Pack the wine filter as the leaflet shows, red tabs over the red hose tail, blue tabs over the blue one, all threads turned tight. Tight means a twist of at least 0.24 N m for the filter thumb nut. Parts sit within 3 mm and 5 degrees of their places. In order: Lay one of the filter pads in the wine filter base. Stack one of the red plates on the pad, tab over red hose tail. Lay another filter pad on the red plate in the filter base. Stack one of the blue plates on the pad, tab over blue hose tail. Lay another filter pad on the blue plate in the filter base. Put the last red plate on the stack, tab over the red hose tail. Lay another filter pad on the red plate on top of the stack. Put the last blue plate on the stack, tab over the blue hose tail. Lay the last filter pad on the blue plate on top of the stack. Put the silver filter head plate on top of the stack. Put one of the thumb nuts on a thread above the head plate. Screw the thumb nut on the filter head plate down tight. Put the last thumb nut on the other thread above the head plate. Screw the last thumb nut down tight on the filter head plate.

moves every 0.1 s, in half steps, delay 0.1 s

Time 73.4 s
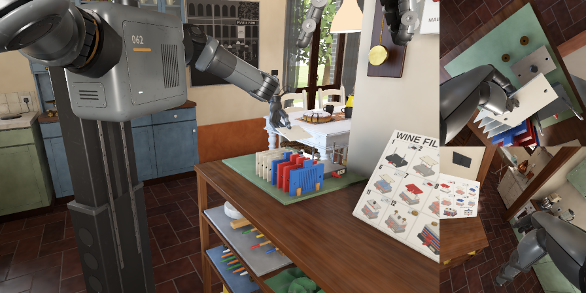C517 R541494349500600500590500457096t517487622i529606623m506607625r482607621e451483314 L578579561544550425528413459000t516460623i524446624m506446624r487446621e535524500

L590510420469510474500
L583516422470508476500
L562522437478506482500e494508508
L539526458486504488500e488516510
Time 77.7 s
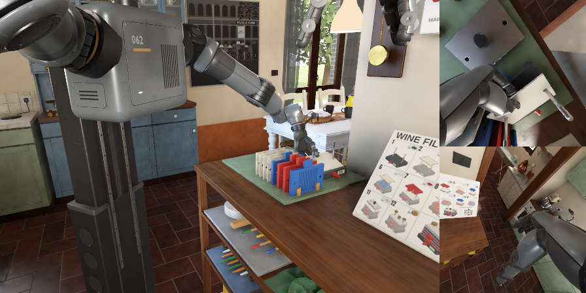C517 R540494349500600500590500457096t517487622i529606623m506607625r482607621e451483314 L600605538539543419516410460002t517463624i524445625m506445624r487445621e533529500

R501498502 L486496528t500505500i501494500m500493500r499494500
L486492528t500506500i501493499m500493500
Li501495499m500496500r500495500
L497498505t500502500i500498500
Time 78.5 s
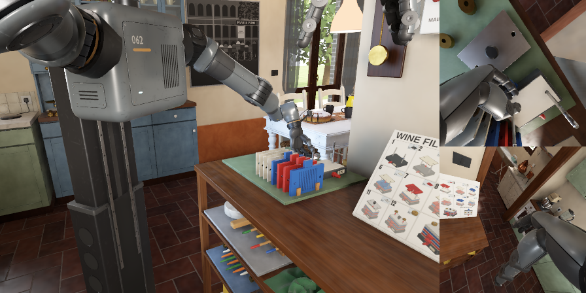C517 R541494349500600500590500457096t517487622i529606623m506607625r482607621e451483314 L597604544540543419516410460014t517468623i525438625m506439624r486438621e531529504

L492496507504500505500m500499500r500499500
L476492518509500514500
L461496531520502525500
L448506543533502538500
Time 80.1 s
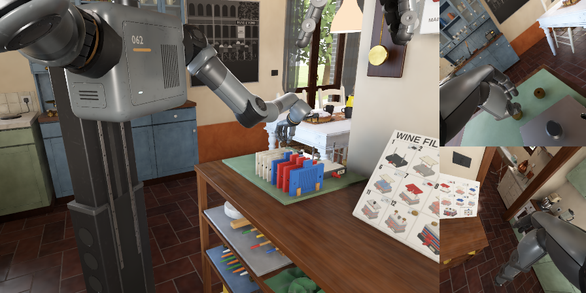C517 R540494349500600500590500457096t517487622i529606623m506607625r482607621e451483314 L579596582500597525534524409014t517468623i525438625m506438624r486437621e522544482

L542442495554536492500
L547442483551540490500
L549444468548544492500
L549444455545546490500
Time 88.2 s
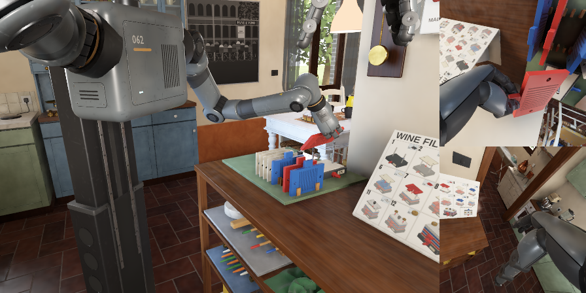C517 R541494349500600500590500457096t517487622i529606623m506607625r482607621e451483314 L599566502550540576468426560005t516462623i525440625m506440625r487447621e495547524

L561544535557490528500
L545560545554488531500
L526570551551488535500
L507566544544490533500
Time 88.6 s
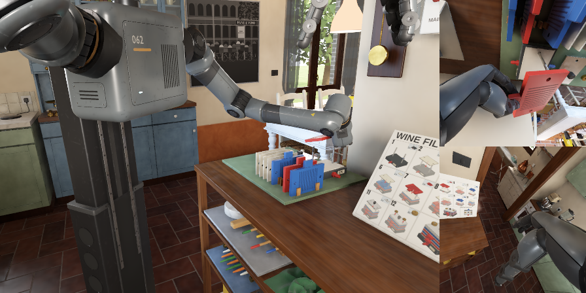C517 R541494349500600500590500457096t517487622i529606623m506607625r482607621e451483314 L611575510537513592484403520005t516462623i525440625m506440625r487447621e515541514

L498548528533494525500
L495528510522498516500
hold
hold
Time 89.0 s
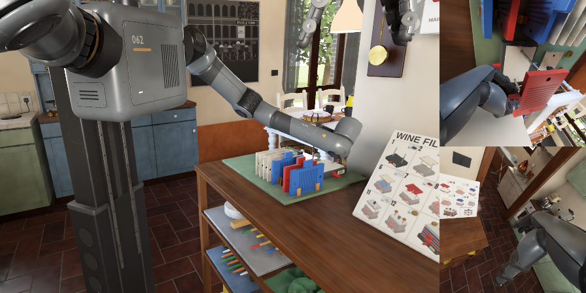C517 R541494349500600500590500457096t517487622i529606623m506607625r482607621e451483314 L611582516532496595499400496005t516462623i525440625m506440625r487447621e522539504

hold
L498502501
hold
hold
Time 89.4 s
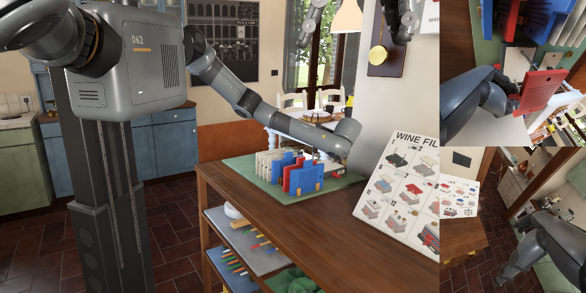C517 R541494349500600500590500457096t517487622i529606623m506607625r482607621e451483314 L611583516532497595499400497005t516462623i525440625m506440625r487447621e522539504

L498500501t507468483r500502499
hold
L498500501
hold
hold
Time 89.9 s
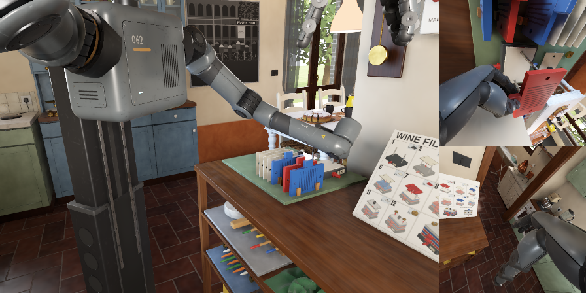C517 R541494349500600500590500457096t517487622i529606623m506607625r482607621e451483314 L611583516532497595499400497005t518462623i525440625m506441625r487448621e522540504

L501504497501498504500
L505508496500496508500
L506510494501496510500
L505510494500496508500
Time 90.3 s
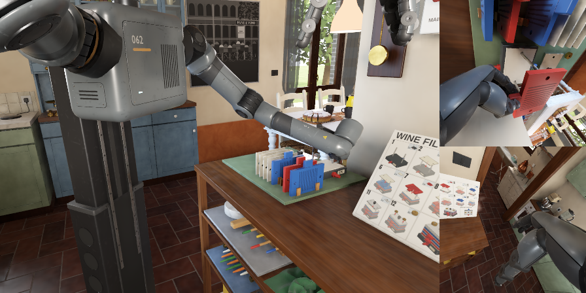C517 R540494349500600500590500457096t517487622i529606623m506607625r482607621e451483314 L611584516531498595502400497005t518462623i525440625m506441625r487448620e523539502

L501512497500498506500t505468484i498523490r500500501
L500512500
L498514501
L500512500
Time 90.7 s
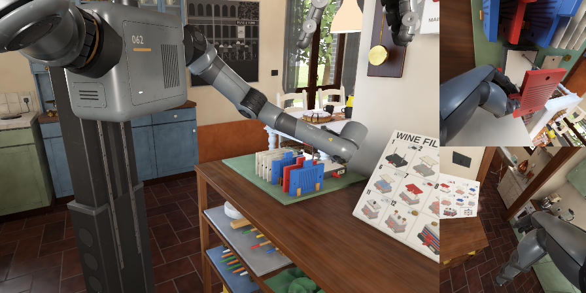C517 R541494349500600500590500457096t517487622i529606623m506607625r482607621e451483314 L612587515529499596507400497005t518462623i525440625m506441625r487448621e525539497

L500508500
L500502500
hold
hold
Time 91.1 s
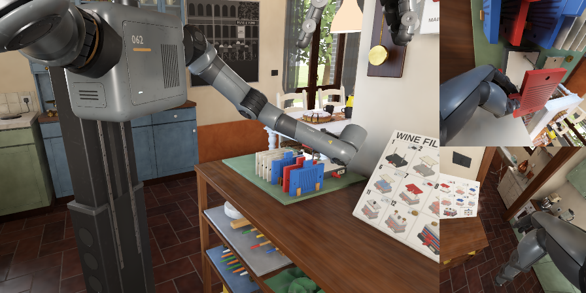C517 R541494349500600500590500457096t517487622i529606623m506607625r482607621e451483314 L612589515529499596507400497005t518462623i525440625m506441625r487448621e526539496

hold
hold
hold
L500496500
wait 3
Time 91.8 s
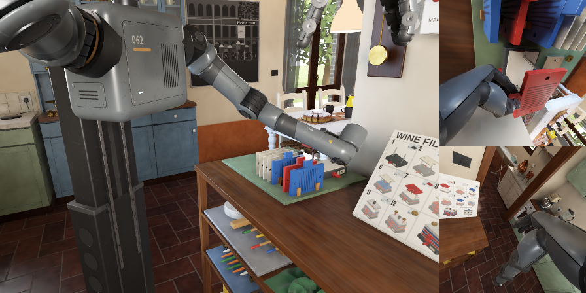C517 R541494349500600500590500457096t517487622i529606623m506607625r482607621e451483314 L612588515529499596507400497005t518462623i525440625m506441625r487448621e526539497

L498516501498500501500
L498532501496500499500t504468484m500513494r500500499
L500542500489500499500
L500546500485500500500
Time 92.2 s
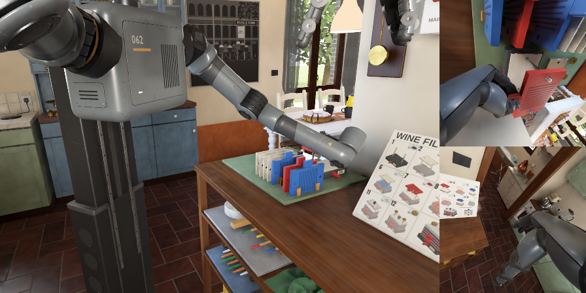C517 R541494349500600500590500457096t517487622i529606623m506607625r482607621e451483314 L612593515529502596506400500005t517462623i525440625m506441625r487448621e526539495

L500546500485500500500
L498540501487500500500
L498530501492500500500
L500520500494502500500
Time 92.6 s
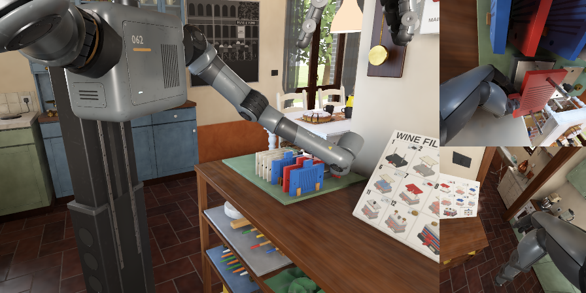C517 R541494349500600500590500457096t517487622i529606623m506607625r482607621e451483314 L612603515529511595506401510005t517462623i525440625m506441625r487448621e526540492

L500510500
L501502502500500500500
hold
hold
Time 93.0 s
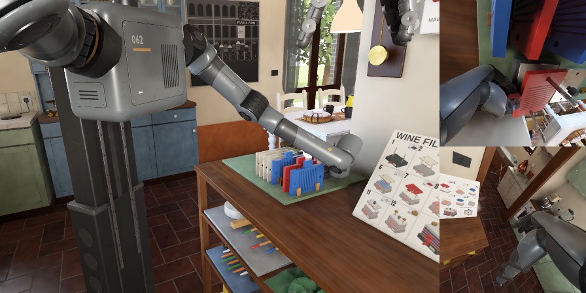C517 R541494349500600500590500457096t517487622i529606623m506607625r482607621e451483314 L612605515529513595506401512005t517462623i525440625m506441625r487447621e526540491

L500496500t503476490i499518493m500510496
L497494499t501492497i500506498m500504499
L497492497t500501500i500499500m500499500r500499500
L493494492
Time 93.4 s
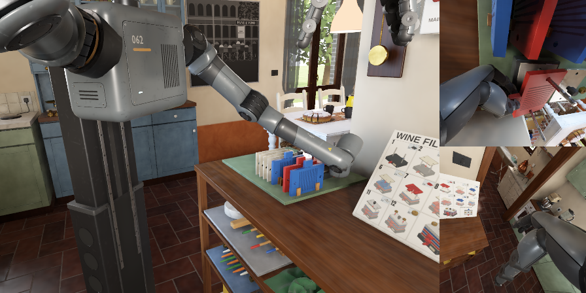C517 R541494349500600500590500457096t517487622i529606623m506607625r482607621e451483314 L612604515529513595506401512007t517464623i525440625m506440625r487448621e525540492

L489498485r500498500
L483498480t500500499i500500499m500499500r500498500
L482494476t500502500i500498500m500497500r500497500
L482490476497500499500
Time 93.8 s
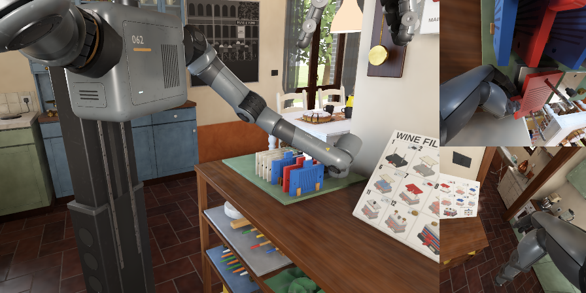C517 R541494349500600500590500457096t517487622i529606623m506607625r482607621e451483314 L610604512529513595507401512010t517465623i525437625m506438625r487445621e524541494

L485484479489496497500i500499500
L486472483477492494500i500501500m500500499
L483460486465490488500
L478452490453488483500t500501500i500502500m500502500r500495500
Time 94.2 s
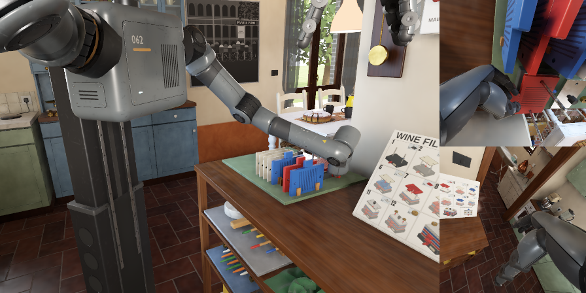C517 R541494349500600500590500457096t517487622i529606623m506607625r482607621e451483314 L606599507527524593503403524014t517467623i525436625m506436625r487443621e520543499

L472450498447486479500m500502500
L469452509446488475500
L466458519446490475500r500498500
L461464529445492477500
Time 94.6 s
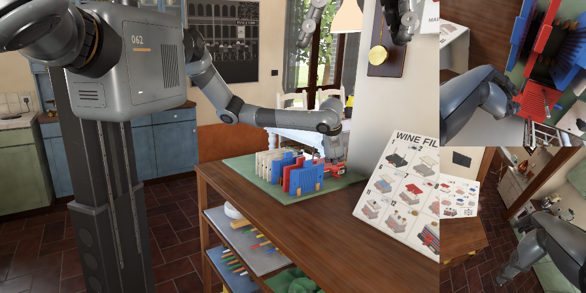C517 R540494349500600500590500457096t517487622i529606623m506607625r482607621e451483314 L600590507526554580484421559013t517467623i525438625m506438625r486439621e508546513

L452470536444494482500
L447472544443496484500e406516529
L441476552440496489500e409512518
L434482558440496496500e419506515
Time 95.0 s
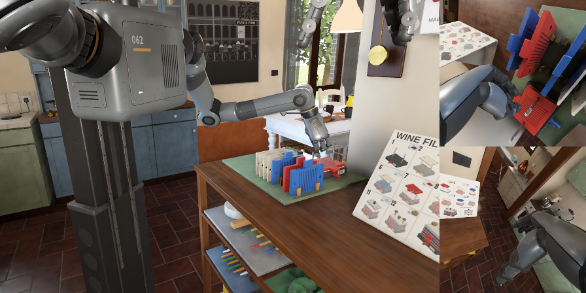C517 R541494349500600500590500457096t517487622i529606623m506607625r482607621e451483314 L590584515532579552473455585013t517467623i525438625m506438625r486438621e488550522

L428488564440496502500e432502511
R500500500 L425494567441496506500
L421502569440494510500
L419510569440494516500
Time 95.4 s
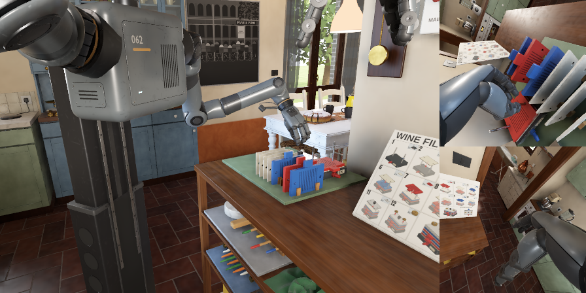C517 R540494349500600500590500457096t517487622i529606623m506607625r482607621e451483314 L574582528530594514470496595013t517467623i525438625m506438625r486438621e473550525

L422518566443492520500
L428528558448492520500
L448534541459492517500
L470534524472494511500
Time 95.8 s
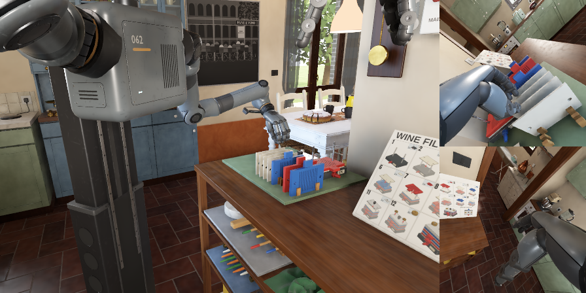C517 R540494349500600500590500457096t517487622i529606623m506607625r482607621e451483314 L557586540518595476463529588013t517468623i525438625m506438625r486438621e469549528

L486522509485496505500
hold
L499502498501500502500
hold
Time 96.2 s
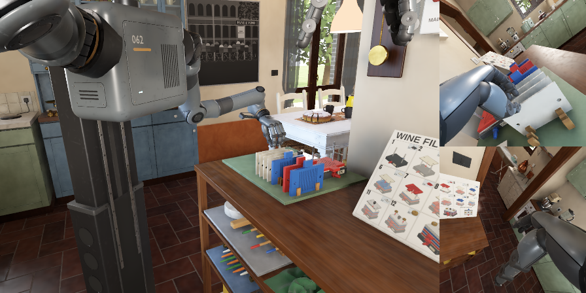C517 R541494349500600500590500457096t517487622i529606623m506607625r482607621e451483314 L555590542516593467460536584013t517468623i525438625m506438625r486438621e470548528

hold
L499504503
L499508503
L498510501
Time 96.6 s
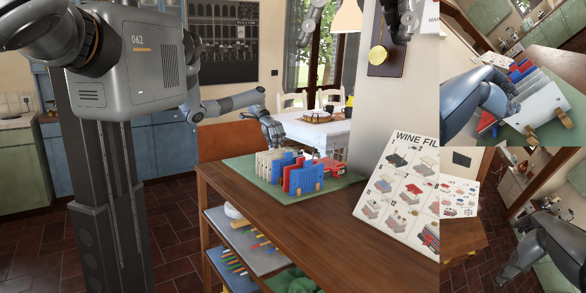C517 R540494349500600500590500457096t517487622i529606623m506607625r482607621e451483314 L554591542515593468460536584013t517468623i525438625m506438625r486438621e470548528

L497510499
L499510498
L500510500
L500510500
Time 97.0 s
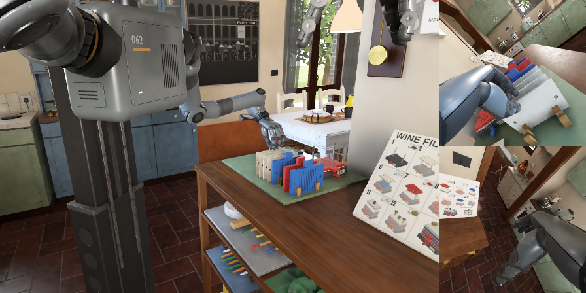C517 R540494349500600500590500457096t517487622i529606623m506607625r482607621e451483314 L554593542515593468460536584013t517468623i525438625m506438625r486438621e471548528

L500510500
L500510500
L500510500
L500510500
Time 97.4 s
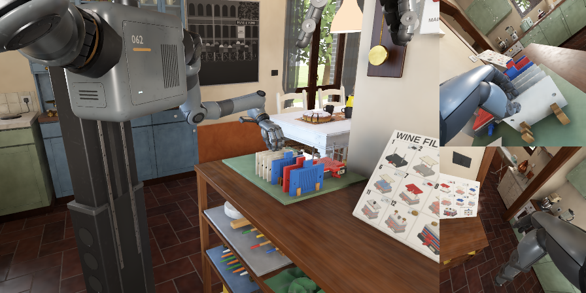C517 R540494349500600500590500457096t517487622i529606623m506607625r482607621e451483314 L554595542515593468460536584013t517468623i525438625m506438625r486438621e471549528

L500510500
L500510500
L500510500
hold
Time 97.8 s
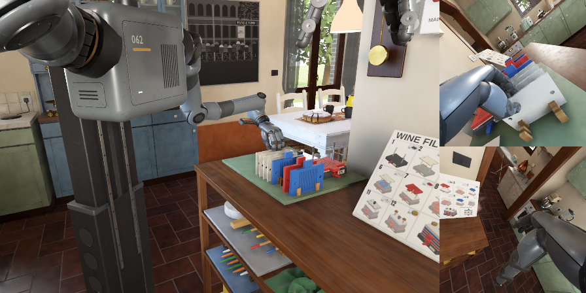C517 R540494349500600500590500457096t517487622i529606623m506607625r482607621e451483314 L554598542515593468460536584013t517468623i525438625m506438625r486438621e472549527

hold
hold
Lt500496501i499506500m500505500r500505500
hold
Lt500496500i499507499m500505500
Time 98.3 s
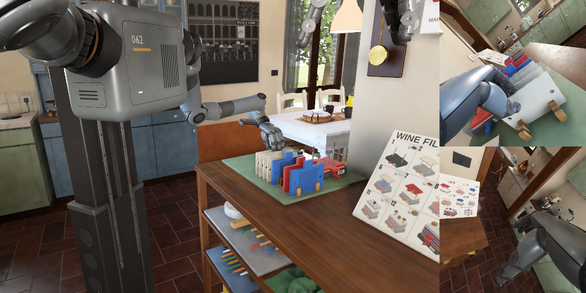C517 R540494349500600500590500457096t517487622i529606623m506607625r482607621e451483314 L554598542515593468460536584009t517466624i525441625m506440625r486440621e472549527

Lt500494500i499507500m500505500r500505500
Lt500494500m500505500r500505500
Lt500499499i500502499m500501499r501506500
Lt502485494i499509495m500503497r500503499
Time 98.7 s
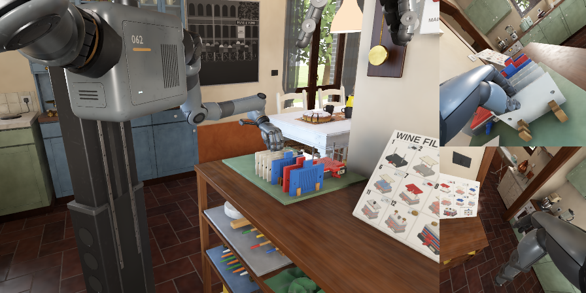C517 R540494349500600500590500457096t517487622i529606623m506607625r482607621e451483314 L554598542515593468460536584002t516463625i524445626m506445625r487445622e472549527

Lt504472487i499516492m500506496r500505498
Lt506462480i498521488m500509495r500506497
L499500503t506465481i498519489
Lt506465482i498520490m500509496
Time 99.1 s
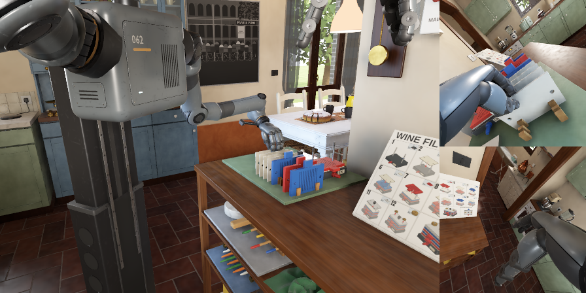C517 R541494349500600500590500457096t517487622i529606623m506607625r482607621e451483314 L554598542515593468460536585000t516461623i524447625m506446624r487445621e472549527

R500500500 Lt506466482i498521489
hold
hold
L500494500
L500482500503500501500
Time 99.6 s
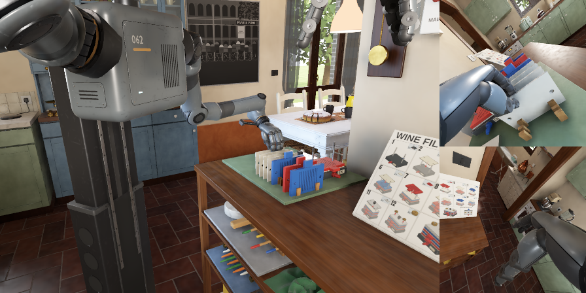C517 R541494349500600500590500457096t517487622i529606623m506607625r482607621e451483314 L554598542515593468460536585000t516460623i524446625m506445624r487445622e472549527

R497500499 L499468498510500505500
L501456496520500511500
L502456493523498512500
L503462495520498511500
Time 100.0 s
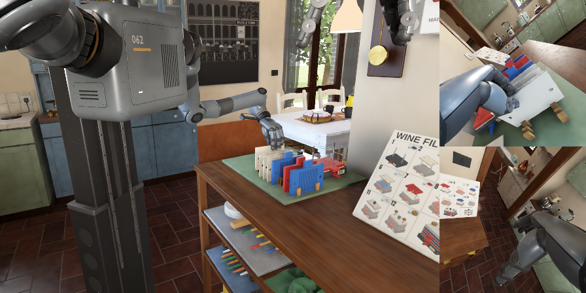C517 R540494349500600500590500457096t517487622i529606623m506607625r482607621e451483314 L554592542511596476459527587000t516460623i524446625m506446624r487446621e469548529

L501478497513500507500
L500490500505500503500
L500498500
hold
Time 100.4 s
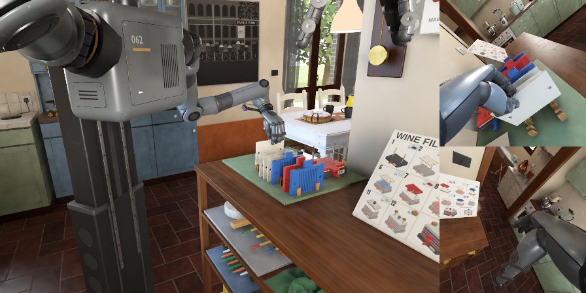C517 R540494349500600500590500457096t517487622i529606623m506607625r482607621e451483314 L554587542506599486458516589000t517461623i524446625m506446624r487447621e467547530

hold
hold
L501474504498494507500
L505450509494486514500
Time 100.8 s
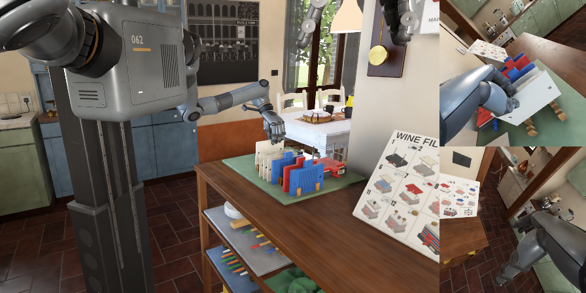C517 R540494349500600500590500457096t517487622i529606623m506607625r482607621e451483314 L554586542506599485457516589000t517461623i524446625m506446624r487447621e467547530

L512438519487474527500
L518440526482462537500e528466537
L527452527481458541500e533462538
L532468523482456543500
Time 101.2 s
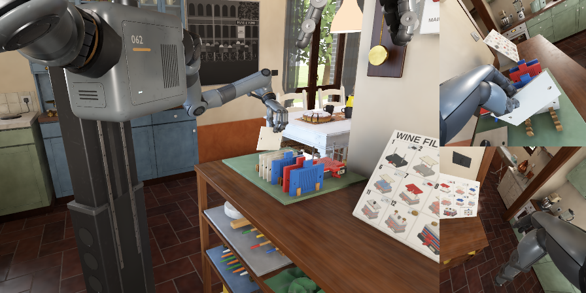C517 R540494349500600500590500457096t517487622i529606623m506607625r482607621e451483314 L557573546489596475435512575000t517461623i524446625m506446624r487447621e472542535

L538478515480456542500m500507497r500506497
L543484510481454541500
L544488507481454541500
L545492503481454539500
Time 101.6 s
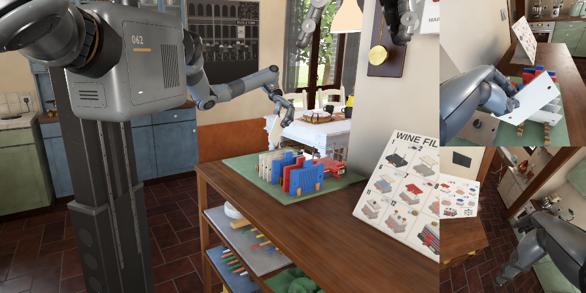C517 R540494349500600500590500457096t517487622i529606623m506607625r482607621e451483314 L565569548471584455413496549000t517461623i524446625m506447623r487448620e482537539

L546498500481454539500
L546500498481454539500
L546502494481454539500
L546506492481454539500
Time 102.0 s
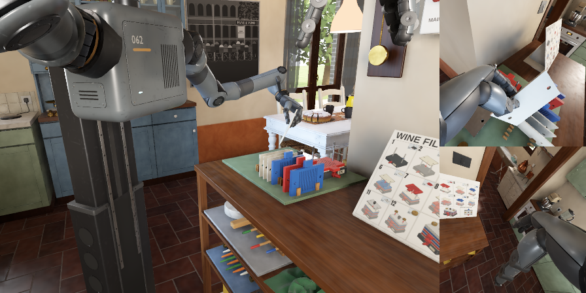C517 R540494349500600500590500457096t517487622i529606623m506607625r482607621e451483314 L575567547467566432406473519000t517461623i524446625m506447623r487448620e491534539

L543508491481454539500
L541508491481454539500
L538512488481454539500
L536516487481452539500
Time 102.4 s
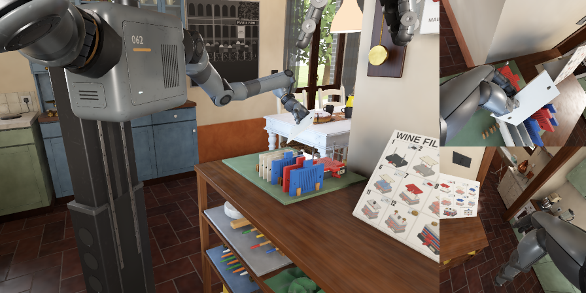C517 R540494349500600500590500457096t517487622i529606623m506607625r482607621e451483314 L585569544477546414416447494000t517461623i524446625m506447623r487448620e499532537

L534518487481452539500
L530518489481454539500
L527522487479454540500
L523526487479454540500
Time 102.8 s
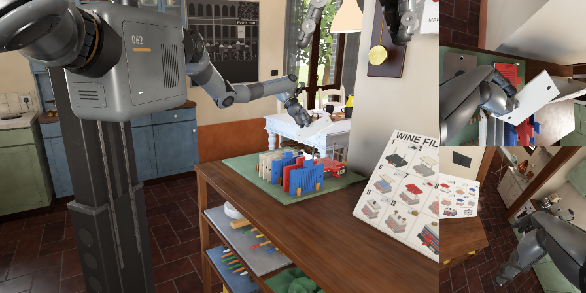C517 R540494349500600500590500457096t517487622i529606623m506607625r482607621e451483314 L592572541498528404441422478000t517461623i524446625m506447623r487448620e501534534

L519528488478454538500
L514530491480454538500
L510532491479454540500
L506532494480458538500
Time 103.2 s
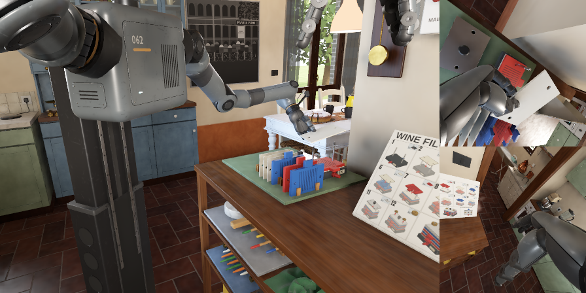C517 R540494349500600500590500457096t517487622i529606623m506607625r482607621e451483314 L597578539525516405474406477000t517461623i524446625m506447623r487448620e501538531

L503528495484466530500
L501520496490476522500
L499510498495488512500
hold
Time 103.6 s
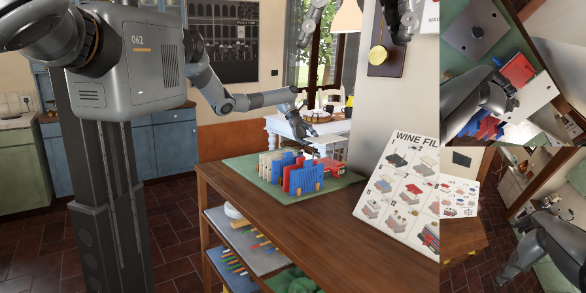C517 R540494349500600500590500457096t517487622i529606623m506607625r482607621e451483314 L599583538543513411498401484000t517461623i524446625m506447623r487448620e500541528

hold
hold
L499510503
L497522505t506467482i498522488m500506498r500505498
L497524503499498498500
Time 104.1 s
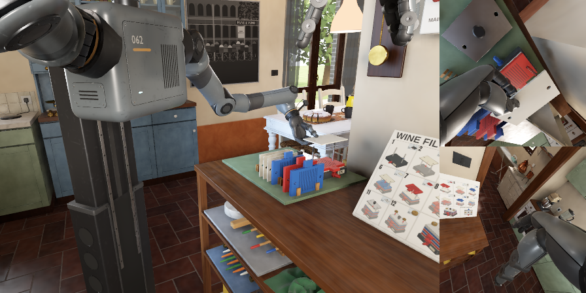C517 R540494349500600500590500457096t517487622i529606623m506607625r482607621e451483314 L598584538544514411499401484000t517461623i524446625m506447623r487448620e500541528

L499518503
L498516501
L500512500
L499508498
